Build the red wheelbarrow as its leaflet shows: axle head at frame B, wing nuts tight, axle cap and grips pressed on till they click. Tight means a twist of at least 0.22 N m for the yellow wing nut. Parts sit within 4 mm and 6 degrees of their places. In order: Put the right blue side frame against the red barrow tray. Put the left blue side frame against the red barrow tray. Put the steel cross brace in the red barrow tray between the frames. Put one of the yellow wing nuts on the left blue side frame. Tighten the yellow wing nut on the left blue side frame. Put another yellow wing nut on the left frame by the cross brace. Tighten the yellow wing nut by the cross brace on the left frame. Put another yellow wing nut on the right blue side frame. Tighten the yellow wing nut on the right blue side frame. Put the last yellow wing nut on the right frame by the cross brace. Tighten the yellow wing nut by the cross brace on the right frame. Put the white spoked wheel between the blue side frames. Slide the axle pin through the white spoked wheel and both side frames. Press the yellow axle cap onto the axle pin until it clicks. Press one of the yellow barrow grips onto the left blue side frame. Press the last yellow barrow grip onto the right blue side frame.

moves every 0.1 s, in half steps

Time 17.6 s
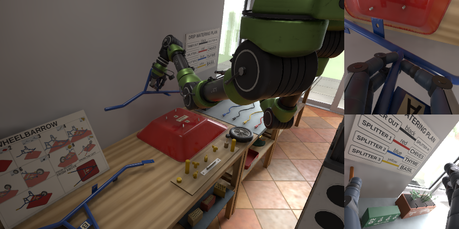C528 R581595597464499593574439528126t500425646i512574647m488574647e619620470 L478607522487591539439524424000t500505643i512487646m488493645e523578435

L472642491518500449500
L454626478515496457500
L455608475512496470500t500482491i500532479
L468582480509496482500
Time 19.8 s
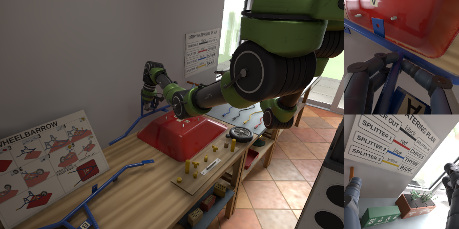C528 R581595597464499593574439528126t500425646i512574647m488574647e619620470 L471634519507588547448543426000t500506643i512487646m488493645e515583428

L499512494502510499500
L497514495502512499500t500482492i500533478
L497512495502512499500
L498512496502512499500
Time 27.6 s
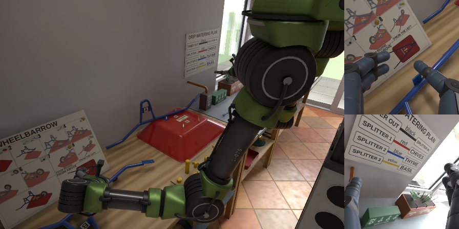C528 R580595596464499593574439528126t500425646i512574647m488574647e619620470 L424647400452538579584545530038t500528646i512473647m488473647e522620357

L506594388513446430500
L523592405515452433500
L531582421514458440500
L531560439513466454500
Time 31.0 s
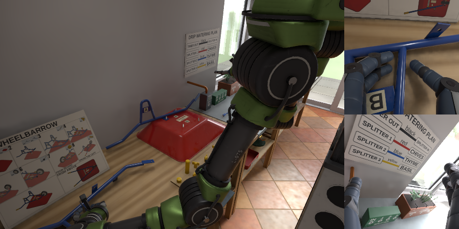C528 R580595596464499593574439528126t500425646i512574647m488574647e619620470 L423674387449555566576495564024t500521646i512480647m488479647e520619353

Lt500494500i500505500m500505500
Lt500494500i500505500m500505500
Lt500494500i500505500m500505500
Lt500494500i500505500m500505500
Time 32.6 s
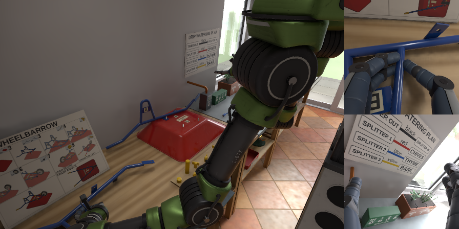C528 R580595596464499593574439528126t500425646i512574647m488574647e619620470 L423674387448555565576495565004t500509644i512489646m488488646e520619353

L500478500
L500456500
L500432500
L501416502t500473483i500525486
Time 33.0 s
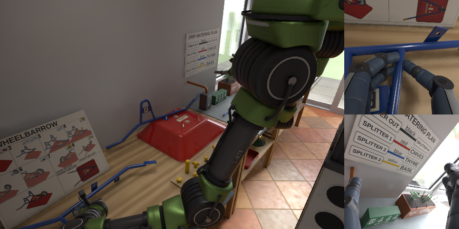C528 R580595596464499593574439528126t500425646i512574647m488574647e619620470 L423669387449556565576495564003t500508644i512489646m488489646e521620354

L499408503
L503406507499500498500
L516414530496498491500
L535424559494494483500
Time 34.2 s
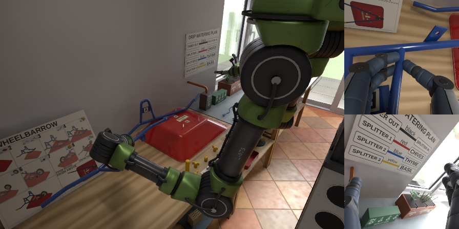C528 R580595596464499593574439528126t500425646i512574647m488574647e619620470 L450639425475583550569479569003t500508644i512488646m488489646e532622363

L603460622478506455500t500474485i500526486m500524487
L603464623476506454500
L603466623476504454500
L603468623473504453500
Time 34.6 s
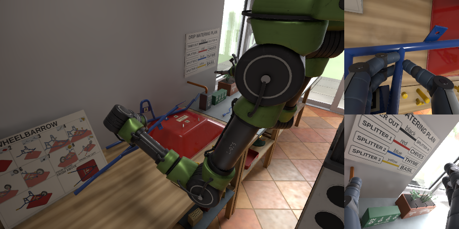C528 R580595596464499593574439528126t500425646i512574647m488574647e619620470 L466634444497592539565472571003t500508644i512488646m488489646e527621370

L604470621473502453500
L606470620470502452500
L610472618469500453500
L612472617469498453500
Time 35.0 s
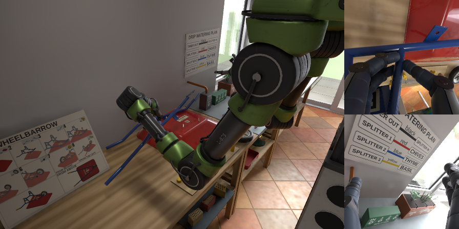C528 R580595596464499593574439528126t500425646i512574647m488574647e619620470 L483630463521595522558469576003t500508644i512488646m488489646e521617382

L614474614467496454500
L614476609467496454500
L613482601468494456500
L605494590470494461500i500527485
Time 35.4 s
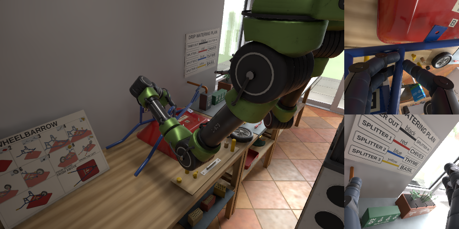C528 R580595597464499593574439528126t500425646i512574647m488574647e619620470 L501627480543590506549471583003t500509644i512488646m488489646e519611396

L580518566477494471500
L550542540487496482500
L524552517
L509550505
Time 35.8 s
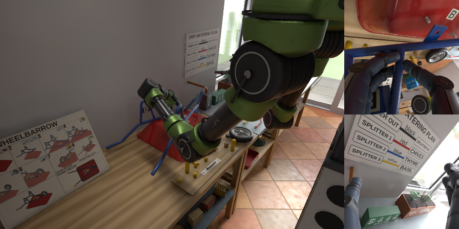C528 R581595597464499593574439528126t500425646i512574647m488574647e619620470 L510632487552585499544474586003t500509644i512488646m488489646e520608402

L502532499
L501518497
hold
L501500497
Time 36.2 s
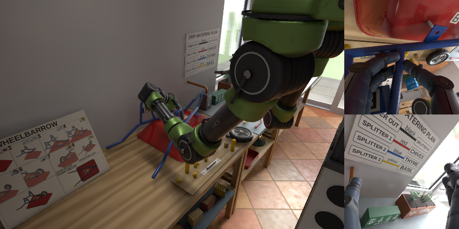C528 R581595597464499593574439528126t500425646i512574647m488574647e619620470 L510636487552585499544474586003t500509644i512488646m488489646e521609401

hold
hold
Lt500475486i500527484m500525486
hold
L500496496
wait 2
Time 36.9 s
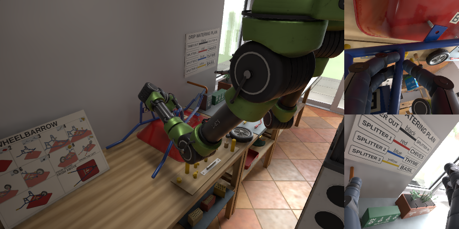C528 R581595597464499593574439528126t500425646i512574647m488574647e619620470 L510636487552585500544473586003t500509644i512489646m488489646e521609401

hold
L499502498498502496500
L500506500496504495500
L498508501493506495500
L499508503493506495500
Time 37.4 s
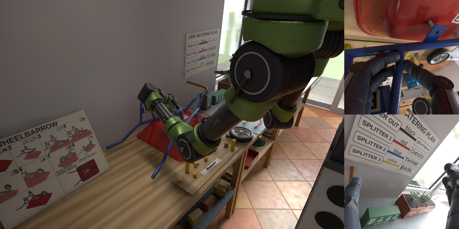C528 R581595596464499593574439528126t500425646i512574647m488574647e619620470 L510637487554584497545475586003t500509644i512489646m488489646e520608402

L499508503493504495500
L499508503493504495500
hold
L500500500
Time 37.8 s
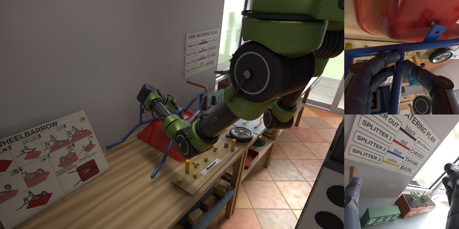C528 R580595597464499593574439528126t500425646i512574647m488574647e619620470 L510638488556582492546477586003t500509644i512489646m488489646e518606405

hold
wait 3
L501498497i500528483
L501500497
L501502497
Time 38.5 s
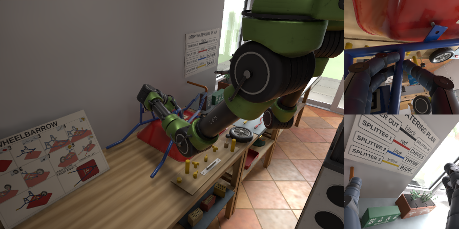C528 R580595597464499593574439528126t500425646i512574647m488574647e619620470 L510639488556582492546477586003t500509644i512489646m488489646e518606405

L501504497
L499506498
L499508498t500475487
L499510498
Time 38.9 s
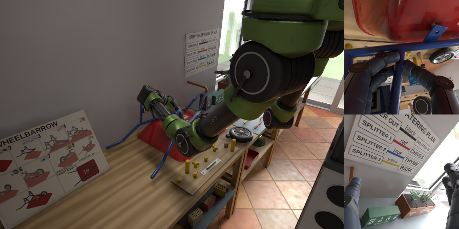C528 R581595597464499593574439528126t500425646i512574647m488574647e619620470 L510640488556582491546477586003t500509644i512489646m488489646e518606405

L501510497
L501512497
L501512497
L501512497
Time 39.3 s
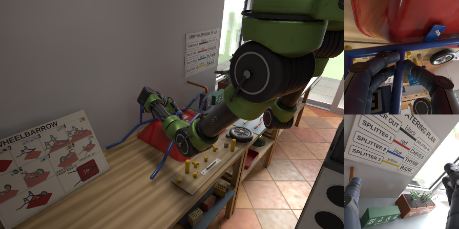C528 R580595597464499593574439528126t500425646i512574647m488574647e619620470 L510642488556582492546477586003t500509644i512489646m488490646e518606405

L501512497
L500510496
L500506496
hold
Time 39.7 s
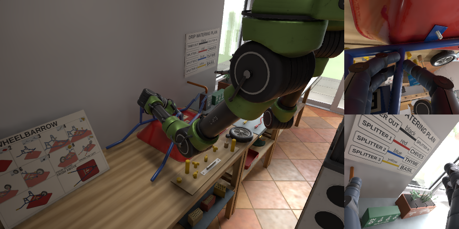C528 R581595597464499593574439528126t500425646i512574647m488574647e619620470 L510644488556582492546477586003t500509644i512489646m488489646e518606405

hold
L501502497t500481490i500522488m500519490
Lt500493497i500508496m500507497
Lt500501500i500499500m500499500
Lt500502500i500498500m500498500
Lt500503500i500496500m500497500
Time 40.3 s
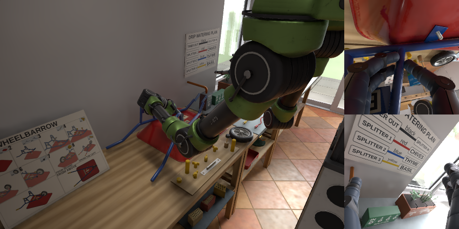C528 R581595596464499593574439528126t500425646i512574647m488574647e619620470 L510644488556582492546477586008t500512645i512487646m488487646e518606405

L501500497t500504500i500495500m500496500
Lt500514500i500486500m500487500
Li500489500m500489500
Lm500492500
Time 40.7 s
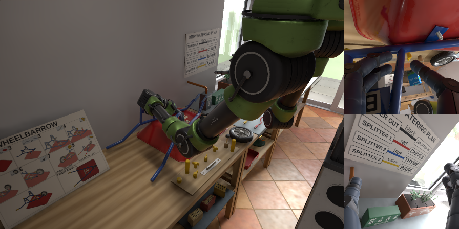C528 R581595597464499593574439528126t500425646i512574647m488574647e619620470 L510644488556582492546477586031t500524645i512476646m488477646e518606405

hold
Lt500501501i500500501
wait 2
L485490505t500495500i500505500m500504500
L471484514t500494500i500505500
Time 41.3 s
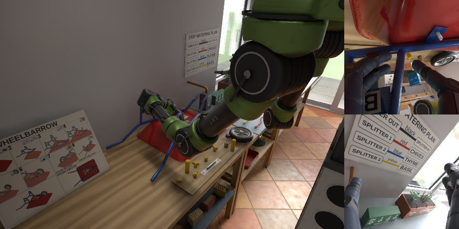C528 R581595597464499593574439528126t500425646i512574647m488574647e619620470 L510644488556582492546477586033t500525646i512476647m488476646e518606405

L455474522t500494500i500506500
L449468524t500499500i500501500m500501500
L449456524t500493498i500506499m500505499
L454446520t500499500i500501500m500503501
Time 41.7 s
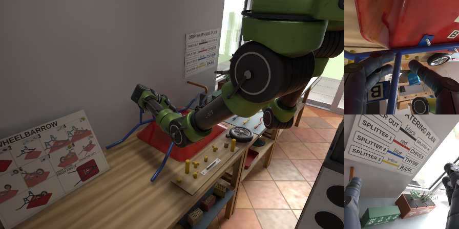C528 R580595597464499593574439528126t500425646i512574647m488574647e619620470 L502639492556582492546477586020t500518645i512482646m488480646e513600410

L457436512501500502500t500494498i500504498m500503499
L454430502501496502500t500502500i500499500m500500501
L438428472501488506500t500502500
L418432440500476513500t500503501
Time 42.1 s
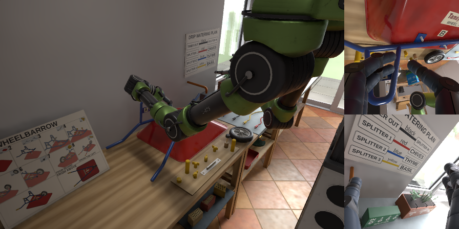C528 R581595597464499593574439528126t500425646i512574647m488574647e619620470 L494629492555583494544477587020t500518645i512482646m488481647e508595413

L402440407501462520500
L395450386504450527500
L391458379510440535500
L389464380515434541500
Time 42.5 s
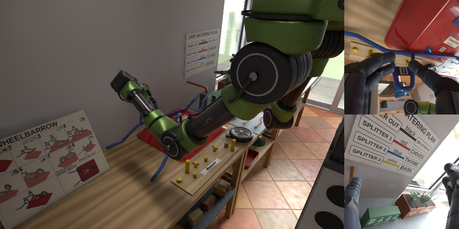C528 R580595596464499593574439528126t500425646i512574647m488574647e619620470 L477621477542590510523480595021t500519645i512482646m488481647e507604400

L386466391518430547500
L384468405519428549500
L378468416521428552500
L373468425519428553500
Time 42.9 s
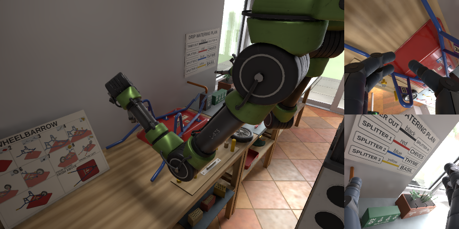C528 R581595596464499593574439528126t500425646i512574647m488574647e619620470 L458616463510595530492471595021t500519645i512482646m488481647e513612386

L368468428519426553500
L367468426519426553500
L373468419521422548500
L384466411523422542500
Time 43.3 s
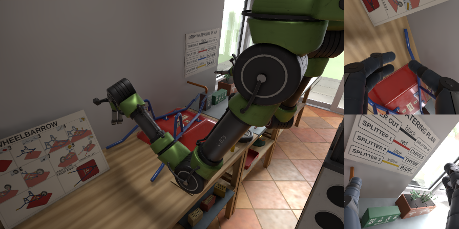C528 R580595596464499593574439528126t500425646i512574647m488574647e619620470 L436612451472589536465456583021t500519645i512482646m488481647e518617379

L407464407525426534500
L434462408526436527500
L458464421521452521500
L475470439516466515500
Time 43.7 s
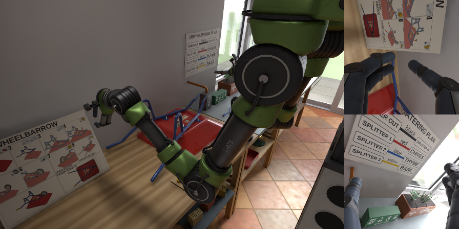C528 R580595596464499593574439528126t500425646i512574647m488574647e619620470 L425606438448579533448440561021t500519645i512482646m488481647e525620373

L488478461
L495488480504490505500
hold
hold
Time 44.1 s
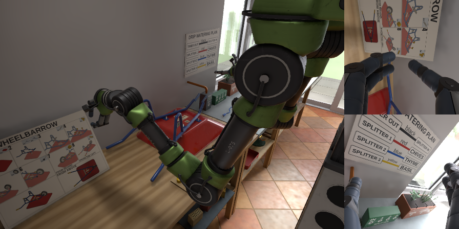C528 R580595596464499593574439528126t500425646i512574647m488574647e619620470 L424604435444577532446437556021t500519645i512482646m488481647e527621371

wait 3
L502500499
hold
hold
B500497500
B500490500
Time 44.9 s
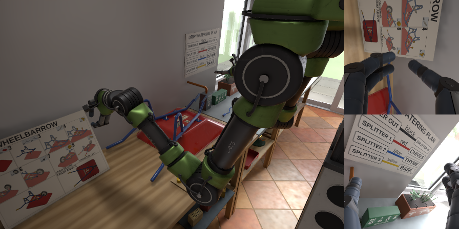C528 R581594597464499593574439528126t500425646i512574647m488574647e619620471 L424604435444577532446437556021t500519645i512482646m488481647e527621372

B500478500
B500467499
B500456499
B500448499
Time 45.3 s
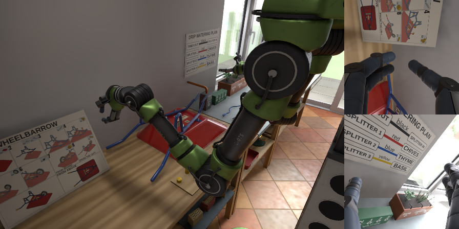C528 R590594608465499593574439527126t500425646i512574647m488574647e627620480 L434604446444577532446437556021t500519645i512482646m488481647e535621381

B500440499
B501436499
B501434499
B500435499
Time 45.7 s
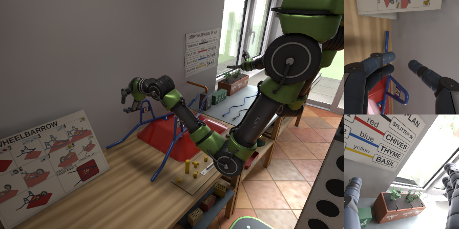C528 R608595628465499594574439527126t500425646i512574647m488574647e644620500 L451604468444577532446437556021t500519645i512482646m488481647e551621401

B500436499
B500440499
B500447499
B500456499
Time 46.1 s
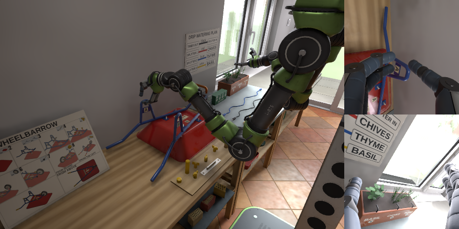C528 R625595647465499594575439527126t500425646i512574647m488574647e660620518 L467603487444577532447437557021t500519645i512482646m488481647e567621420

B500465500
B500476500
B500488500
hold
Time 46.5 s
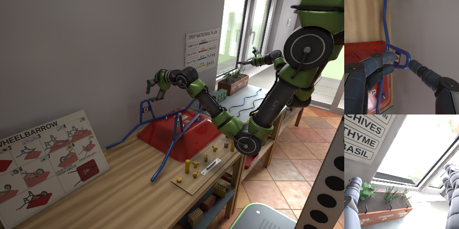C528 R630595653465499594574439527126t500425646i512574647m488574647e667620526 L473604493444577532447437557021t500519645i512482646m488481647e574621428

hold
hold
hold
hold
